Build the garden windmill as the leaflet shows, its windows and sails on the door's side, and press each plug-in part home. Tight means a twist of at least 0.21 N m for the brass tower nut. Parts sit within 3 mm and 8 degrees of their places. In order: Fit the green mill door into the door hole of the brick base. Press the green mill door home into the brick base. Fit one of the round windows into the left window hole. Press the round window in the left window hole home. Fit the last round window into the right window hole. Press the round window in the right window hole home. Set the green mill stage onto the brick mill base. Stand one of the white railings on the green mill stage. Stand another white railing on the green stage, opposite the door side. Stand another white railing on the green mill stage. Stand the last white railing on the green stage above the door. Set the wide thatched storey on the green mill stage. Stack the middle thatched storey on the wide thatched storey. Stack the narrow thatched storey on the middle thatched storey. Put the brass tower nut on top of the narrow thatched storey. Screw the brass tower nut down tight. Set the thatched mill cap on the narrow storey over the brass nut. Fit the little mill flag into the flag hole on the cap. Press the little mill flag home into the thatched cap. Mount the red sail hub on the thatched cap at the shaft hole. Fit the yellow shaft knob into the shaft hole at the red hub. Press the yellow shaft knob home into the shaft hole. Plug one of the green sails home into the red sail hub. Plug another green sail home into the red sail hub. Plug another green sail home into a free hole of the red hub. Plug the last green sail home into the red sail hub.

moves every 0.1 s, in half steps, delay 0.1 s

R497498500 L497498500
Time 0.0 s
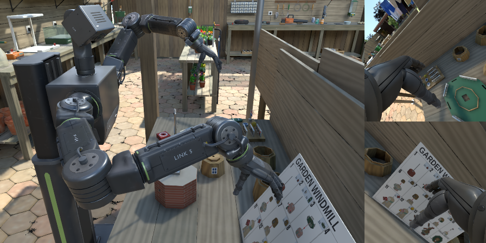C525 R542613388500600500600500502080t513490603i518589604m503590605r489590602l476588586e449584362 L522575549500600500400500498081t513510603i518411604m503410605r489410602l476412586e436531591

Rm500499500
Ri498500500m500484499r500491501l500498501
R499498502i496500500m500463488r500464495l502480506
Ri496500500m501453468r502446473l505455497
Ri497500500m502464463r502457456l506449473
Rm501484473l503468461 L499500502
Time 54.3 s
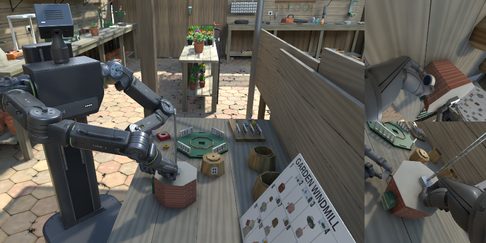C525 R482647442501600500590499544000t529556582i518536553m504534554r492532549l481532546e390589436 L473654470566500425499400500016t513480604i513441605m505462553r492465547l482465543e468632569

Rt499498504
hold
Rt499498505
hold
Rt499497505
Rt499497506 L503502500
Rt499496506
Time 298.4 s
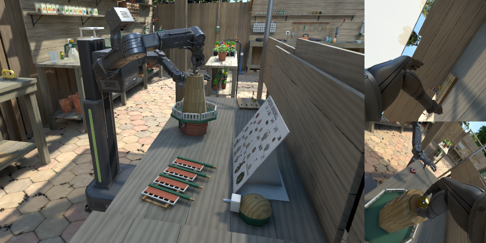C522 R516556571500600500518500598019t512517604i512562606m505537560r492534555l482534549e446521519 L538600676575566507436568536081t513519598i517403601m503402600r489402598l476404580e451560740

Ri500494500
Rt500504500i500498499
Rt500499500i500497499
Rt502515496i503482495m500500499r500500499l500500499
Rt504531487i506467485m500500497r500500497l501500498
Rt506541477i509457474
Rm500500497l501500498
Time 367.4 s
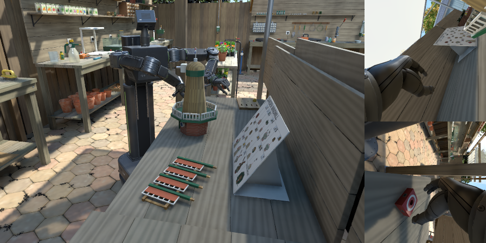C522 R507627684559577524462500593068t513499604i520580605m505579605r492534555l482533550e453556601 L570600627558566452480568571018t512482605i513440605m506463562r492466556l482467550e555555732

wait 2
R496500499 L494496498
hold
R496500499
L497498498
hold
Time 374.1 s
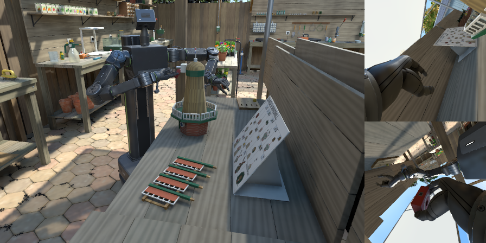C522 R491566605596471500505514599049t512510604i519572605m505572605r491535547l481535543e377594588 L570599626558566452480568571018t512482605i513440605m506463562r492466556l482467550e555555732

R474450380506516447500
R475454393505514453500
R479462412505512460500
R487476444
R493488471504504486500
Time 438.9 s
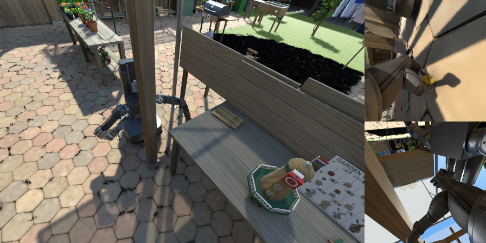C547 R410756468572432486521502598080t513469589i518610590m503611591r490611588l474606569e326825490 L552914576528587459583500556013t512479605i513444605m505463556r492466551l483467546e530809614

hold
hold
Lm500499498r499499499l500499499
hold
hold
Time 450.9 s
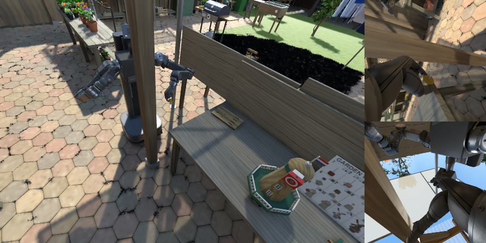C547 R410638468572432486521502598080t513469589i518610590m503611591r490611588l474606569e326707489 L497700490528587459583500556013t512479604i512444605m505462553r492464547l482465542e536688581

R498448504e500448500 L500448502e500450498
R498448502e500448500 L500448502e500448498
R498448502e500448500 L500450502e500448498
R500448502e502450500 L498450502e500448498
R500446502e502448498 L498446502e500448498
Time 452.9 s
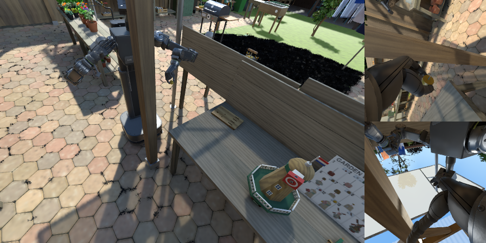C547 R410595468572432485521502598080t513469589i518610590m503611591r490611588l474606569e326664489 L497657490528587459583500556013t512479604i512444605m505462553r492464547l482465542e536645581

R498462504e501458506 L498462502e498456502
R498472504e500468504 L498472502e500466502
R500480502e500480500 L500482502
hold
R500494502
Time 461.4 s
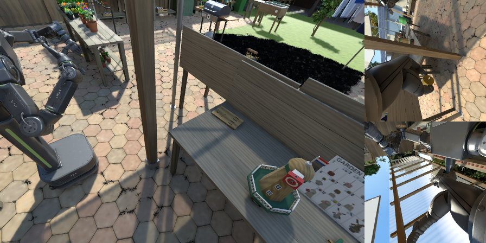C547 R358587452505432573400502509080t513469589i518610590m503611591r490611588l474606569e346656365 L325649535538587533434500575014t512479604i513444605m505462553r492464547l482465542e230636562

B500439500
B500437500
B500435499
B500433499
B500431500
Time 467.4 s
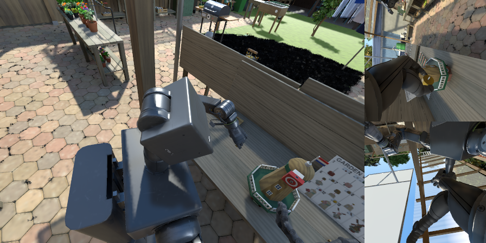C547 R584587266533432565411502546080t513469589i518610590m503611591r490611588l474606569e539656190 L585649356547587516468500595014t512479604i513444605m505462553r492464547l482465542e507636417

hold
hold
hold
hold
hold
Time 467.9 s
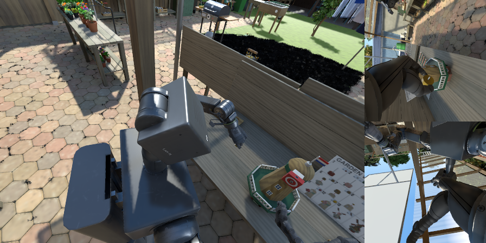C547 R584587266533432565411502546080t513469589i518610590m503611591r490611588l474606569e540656190 L585649356547587516468500595014t512479604i513444605m505462553r492464547l482465542e507636417

hold
hold
Lt503487497
Rt500501501i500499502m500498500
Rt500505505i498494506m500484505r499490505l500498503
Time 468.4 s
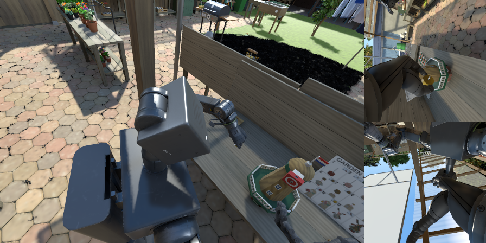C547 R584587266533432565411502546080t513469589i518610590m503611591r490611588l474606569e540656190 L585649356547587516468500595014t513479604i513444605m505462553r492464547l482465542e507636417

Rt501511510i496486511m500448500r499457509l501483514
Rt500517512i496482512m501436484r501430488l505448516
Rt501515509i497484508m502448470r502437467l508432490
Rt500511505m502475471r504466461l507448466 Lt500486497
Rt499505502l504477467
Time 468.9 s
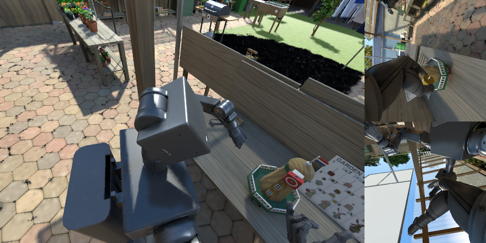C547 R584587266533432565411502546072t513484601i513592602m504545579r490542580l478555585e540656190 L585649356547587516468500595014t514480605i513444605m505462553r492464547l482465542e507636417

Rt499502501l501497483
Rm500499498r500500497
hold
Rl500500499
hold
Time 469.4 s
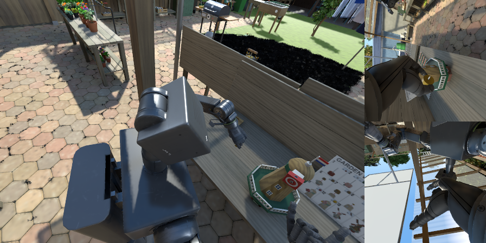C547 R584587266533432565411502546061t513489603i513589603m505537563r492534556l482533551e540656190 L585649356547587516468500595013t513479605i513444605m505462553r492464547l482465542e507636417

hold
hold
hold
hold
Lt500487497i502513496
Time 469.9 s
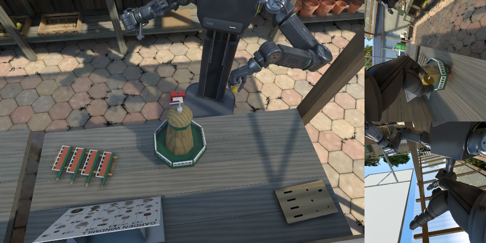C560 R479634453539432438586502551060t513489603i513589603m505537563r492534556l482533551e437702531 L555696405489587451598500478013t513479605i513444605m505462553r492464547l482465542e648683439

hold
R501500502502500499500 L501500502
R495514497508504491500 L499510498496512495500
R487534487519510482500 L497524492491524492500
R477554477529518472500 L493540488487538487500
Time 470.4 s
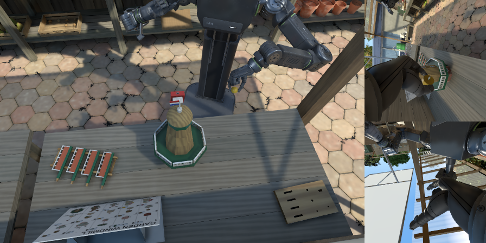C560 R479634453537432437586500551060t513489603i513589603m505537563r492534556l482533551e438702531 L555696405489586451597499477014t513479605i513444605m505462553r492464547l482465542e648683439

R471568469537522463500 L492550483485548484500
R466574466544524458500 L491556482482554481500
R464578464545526457500 L491558479482558481500
R464578464545526457500 L491560479482558481500
R466578463545526457500 L490560480481558482500e470502481
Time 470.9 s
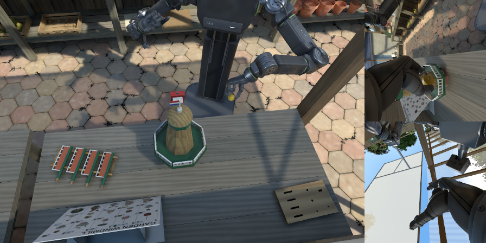C560 R472648446511445417588466534060t513489603i513589603m505537563r492534556l482533551e446710541 L552706401482583447583485447014t513479605i513444605m505462553r492464547l482465542e644685438

R466576463545526457500 L491560479480558480500e470492478
R465576462545526457500 L490558477480558480500e469482473
R465576462545526457500 L490558477481558479500e468476472
R464576460545526457500 L490560477481558479500e467472470
R464576460545526457500 L491558479481558479500e462476471
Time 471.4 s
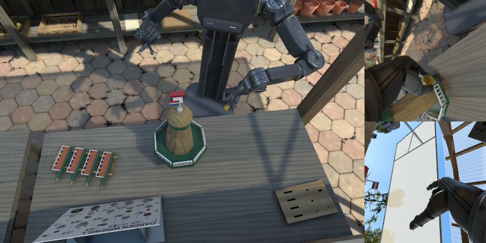C560 R463665437481476405576434502060t513489603i513589603m505537563r492534556l482533551e455715548 L550719396470579446551466421014t513479605i513444605m505462553r492464547l482465542e638684433

R464574460545526457500 L491558479480558480500e458478472
R464574460544526455500 L490558477481558482500e453482473
R462574458545526454500 L490558477481558482500e455478475
R461574457547526456500 L492552481484552482500e454484477
R461574457547524456500 L495540484486542485500e460486481
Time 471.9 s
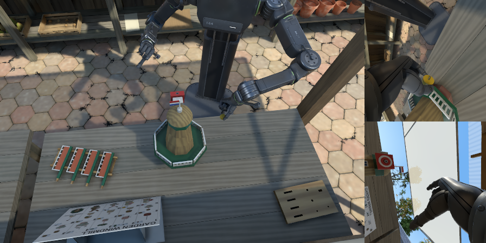C560 R454683428462516409548419466060t513489603i513589603m505537563r492534556l482533551e459719546 L547732391459577451510450414014t513479605i513444605m505462553r492464547l482465542e629679427

R460572458545524457500 L497526490491526489500e473490488
R460570458544526458500 L499512496495514494500
R465564462539524462500
R471552467534520469500
R482534481524512479500
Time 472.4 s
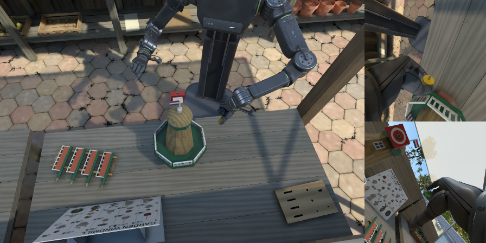C560 R445700419459555428515426435060t513489603i513589603m505537563r492534556l482533551e458721535 L546737389455577455489445417014t513479605i513444605m505462553r492464547l482465542e624677425

R491516492
hold
hold
hold
hold
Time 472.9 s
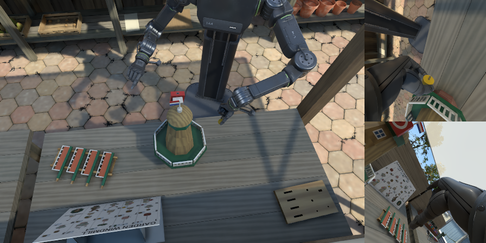C560 R443705417461566436504432427060t513489603i513589603m505537563r492534556l482533551e457721530 L546737389455577455489445417014t513479605i513444605m505462553r492464547l482465542e624677425

hold
hold
R501498502 L501498504
hold
hold
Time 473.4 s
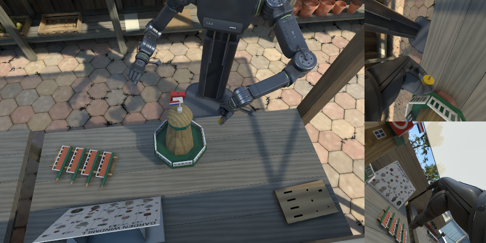C560 R443705416461566436504432427060t513489603i513589603m505537563r492534556l482533551e457721530 L546737389455577455489445417014t513479605i513444605m505462553r492464547l482465542e624677425

hold
hold
hold
hold
hold
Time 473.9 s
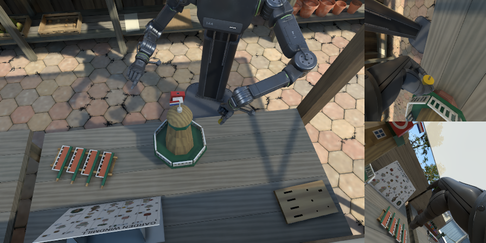C560 R443705416461566436504432427060t513489603i513589603m505537563r492534556l482533551e457721530 L546737389455577455489445417014t513479605i513444605m505462553r492464547l482465542e624677425

hold
hold
Lt500487496
hold
hold
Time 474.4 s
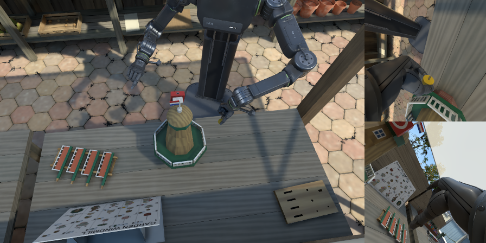C560 R443705416461566436504432427060t513489603i513589603m505537563r492534556l482533551e457721530 L546737389455577455489445417014t512479605i513444605m505462553r492464547l482465542e624677425

hold
hold
hold
hold
hold
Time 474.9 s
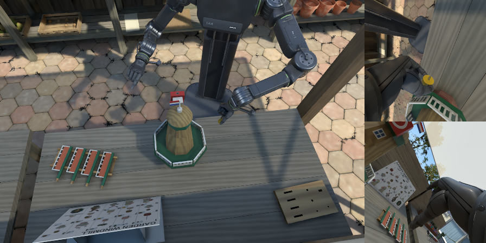C560 R443705416461566436504432427060t513489603i513589603m505537563r492534556l482533551e457721530 L546737389455577455489445417014t512479604i513444605m505462553r492464547l482465542e624677425

hold
hold
hold
hold
R530500499493488495500t500508501i500490502 L523482500500504503500
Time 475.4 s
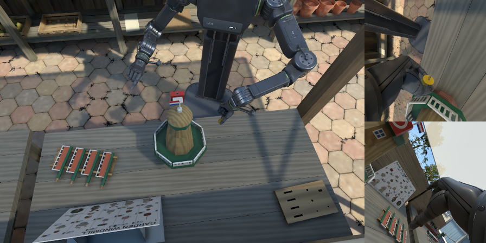C560 R443705416461566436504432427060t513489603i513589603m505537563r492534556l482533551e457721530 L546737389455577455489445417014t512479604i513444605m505462553r492464547l482465542e624677425

R562502495490474490500t500514501i500484502 L546462497499508506500e542474508
R597504490485458487500t500515501i500483501 L572438492502512509500e565454515
R617504487482448484500t500512500i500487500 L589424491503516510500e573434519
R629506486480442480500t500512500i500495500 L598416489503518510500e575428525
R633508485478440479500t500506500i500495500 L595416489503518510500e567430527
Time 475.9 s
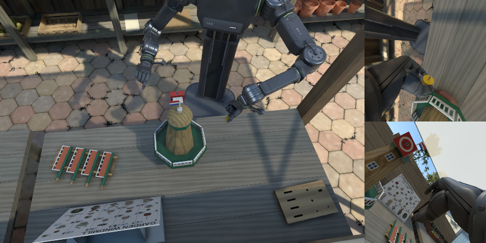C560 R457705414478563425513426434036t513505605i513570605m505537563r492534556l482533551e455720532 L555729388450575458486445418014t512479604i513444605m505462553r492464547l482465542e633671427

R634508484477438477500t500505500i500496500 L579424494503518510500e553440525
R633508482477438477500t500501500i500498500 L557436498503518510500e540450522
R633508482480438478500t501508499i501492499m500500498r500500499l501500498 L534452504503518510500e523464513
R630510482480440478500t500499500i500499500m500500499r500500499l501500500 L512464509503516510500e509476505
R630508482480440478500t500508499i500491499m500500499l500500499 L491472515503516510500t502487497e500480500
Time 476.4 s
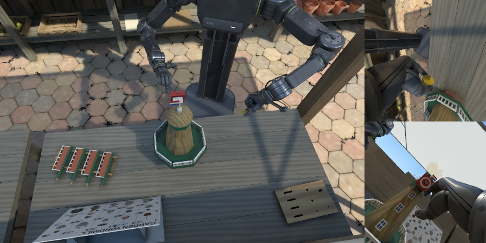C560 R486707410521550416526414455024t513514604i513564605m505537562r492534555l482533550e447714527 L570714387439572466480445419014t512479604i513444605m505462553r492464547l482465542e645658432

R630510482478438479500t499498500i499503500m500500501r500500501l500500501 L470480521503518510500e485478491
R630510482480438480500t500499500 L443488532503522513500
R632510481480438480500i500505501 L421496539504524515500
R634508479480438480500 L414500539504522515500
R634508479480438480500 L423504535504518512500
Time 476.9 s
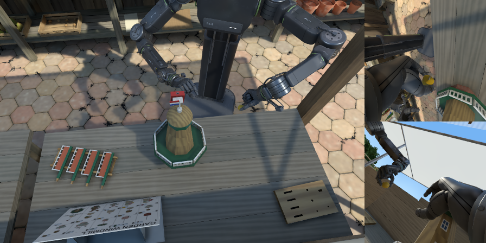C560 R515708405562532428525405480023t513515604i512564605m505537562r492534556l482533550e444707504 L563710392429567477473444421014t512480604i513444605m505462553r492464547l482465542e642655431

R620506482482446484500 L450502524502512509500
R600506485485456487500 L475502514
R565502492489472493500
hold
hold
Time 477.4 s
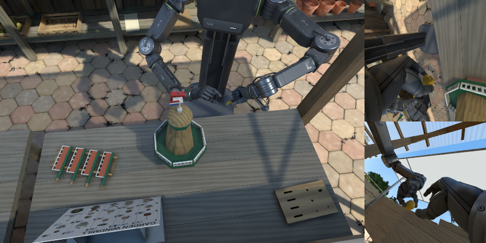C560 R539709402586515452517402501023t513514604i513565606m505537562r492534556l482533551e458708481 L552711396424563484470444423014t512480604i513444605m505462553r492464547l482465542e637657428

hold
hold
hold
hold
L500498503
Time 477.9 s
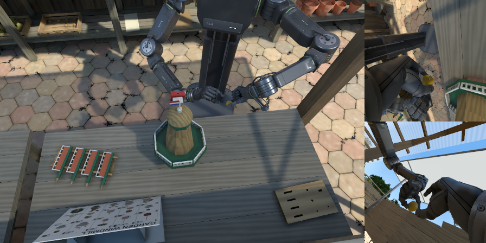C560 R540709402587514454517402502023t513514604i513565606m505537562r492534556l482533551e459708480 L552711397424563484470444423014t512480604i513444605m505462553r492464547l482465542e637657428

hold
hold
hold
hold
hold
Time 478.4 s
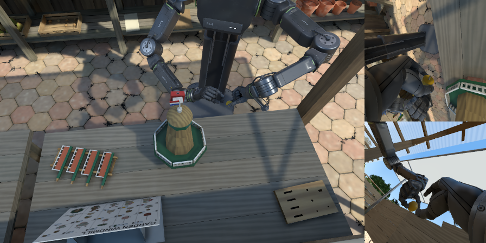C560 R540709402587515454517402502023t513514604i513565606m505537562r492534556l482533551e459708480 L552711397424563484470444423014t512480604i513444605m505462553r492464547l482465542e637657428

hold
hold
hold
R515502493
R532504485500498500500
